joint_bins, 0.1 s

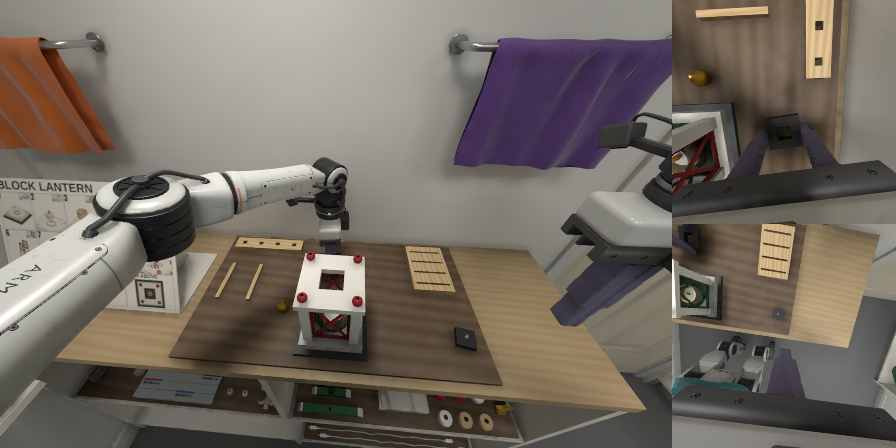R joints 109 67 -83 125 -69 106 -119, 334 -276 1097, 0 0 -100, 0 -100 0, 0. L joints 87 4 -102 49 -84 79 -40, 583 55 883, 0 0 -100, 99 10 0, 57. Torso joints 398. Base. Head 4 40. Camera 155 7 1376, 76 6 -64, 8 -100 0

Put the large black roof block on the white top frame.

128 128 128 128 128 128 128 0 134 131 130 134 130 133 130 95 128 128 128 128 128 128
